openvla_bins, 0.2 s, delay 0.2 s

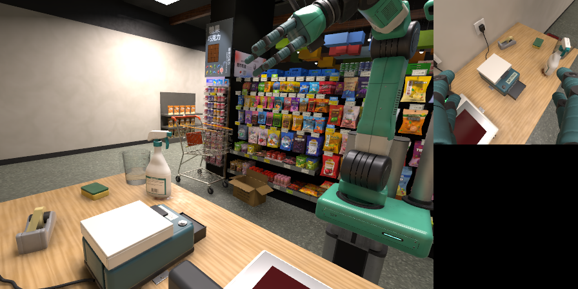R 91 -183 473, -81 56 16, 4 -23 97, 126, tips 18 -74 147, 18 74 147, -18 74 147, -18 -74 147. Camera 416, 4 -97 -23

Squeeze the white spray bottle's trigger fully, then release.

128 128 128 128 128 128 255 128 128 128 128 128 128 128 128 128 128 128 128
